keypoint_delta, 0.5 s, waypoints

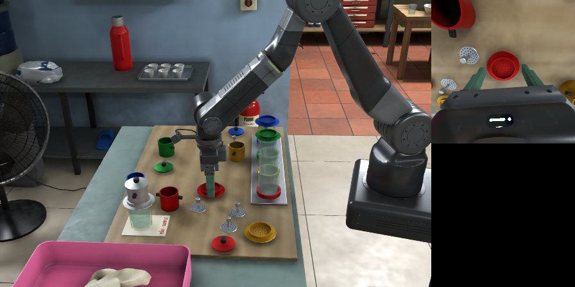R -31 708 1096, 1 100 0, -1 0 100, 82. Base. Camera 748, -1 47 88, 100 2 0

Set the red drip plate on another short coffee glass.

R500507500500500540501500460 B500500500
